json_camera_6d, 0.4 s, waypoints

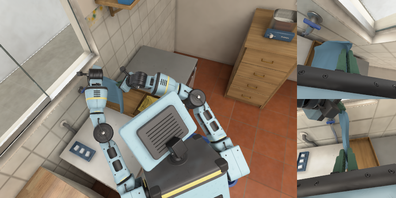R -180 -92 1094, -65 4 76, 42 -82 40, 7. L -348 -155 1154, -32 -14 94, 29 -96 -4, 5. Base. Camera 2023, -10 -57 -82
{"right": {"position": [-0.180, -0.092, 1.094], "rotation": [-0.632, -0.576, -0.518, 0.418, -0.816, 0.398], "gripper": 0.007}, "left": {"position": [-0.348, -0.155, 1.154], "rotation": [-0.902, -0.258, -0.347, 0.289, -0.957, -0.039], "gripper": 0.005}, "base": [0.000, 0.000, 0.000]}

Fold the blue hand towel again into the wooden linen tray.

{"right": {"position": [-0.178, -0.097, 1.096], "rotation": [-0.631, -0.575, -0.521, 0.417, -0.818, 0.397], "gripper": 0.006}, "left": {"position": [-0.346, -0.160, 1.157], "rotation": [-0.901, -0.253, -0.352, 0.286, -0.957, -0.045], "gripper": 0.000}, "base": [0.000, 0.000, 0.001]}
